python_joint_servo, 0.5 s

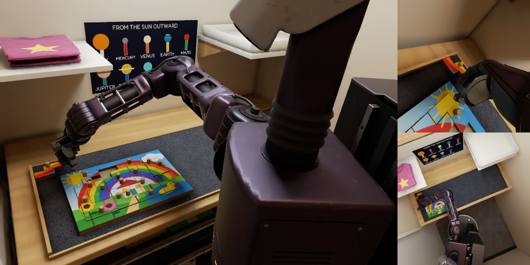R joints 102 70 -120 105 50 -65 88, 502 -384 66, 0 1 -100, 77 -63 -1, 20, tips 12 23 105, 20 56 105, 6 56 106, -8 34 55, -18 32 50. Torso joints 624. Base. Camera 180 284 572, -5 -87 -49, -100 2 7
arm.servo_j([1.788, 1.228, -2.091, 1.833, 0.877, -1.137, 1.536])
arm.gripper.move(0.020)
arm.move_thumb(0.012, 0.023, 0.105)
arm.move_index(0.020, 0.056, 0.105)
arm.move_middle(0.006, 0.056, 0.106)
arm.move_ring(-0.008, 0.034, 0.055)
arm.move_little(-0.018, 0.032, 0.050)
torso.move(0.624)
base.move(0.000, 0.000, 0.000)

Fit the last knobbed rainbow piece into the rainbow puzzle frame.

arm.servo_j([1.656, 0.830, -2.053, 1.166, 1.130, -1.322, 1.836])
arm.move_middle(0.005, 0.056, 0.105)
arm.move_little(-0.017, 0.032, 0.050)
torso.move(0.626)
